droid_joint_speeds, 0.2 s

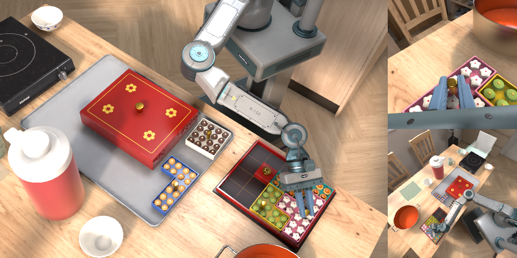R joints -21 101 80 94 -152 49 -111, 321 669 61, 24 78 -57, 95 -30 -2, 15. Torso joints 524. Camera 917 879 1153, -35 -46 -82, -85 52 7

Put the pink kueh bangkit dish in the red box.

[0.00, 0.02, -0.02, -0.01, -0.04, -0.01, 0.02, 1.00, -0.001]
